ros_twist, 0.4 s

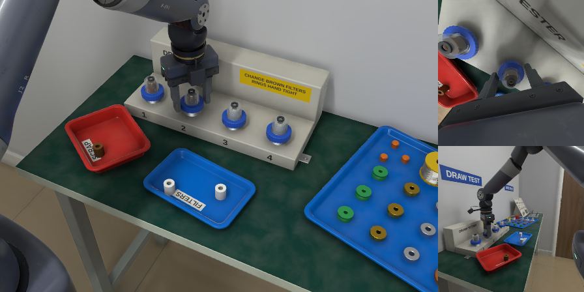R 618 9 62, 1 0 -100, 84 -55 1, 59. Base. Camera -19 -460 722, 60 37 -71, 53 -85 0

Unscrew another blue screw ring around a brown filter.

twist: {linear: {x: -0.001, y: 0.000, z: 0.000}, angular: {x: 0.01, y: 0.00, z: -1.69}}
gripper: {position: 0.059}
cmd_vel: {linear: {x: 0.000, y: 0.000}, angular: {z: 0.000}}
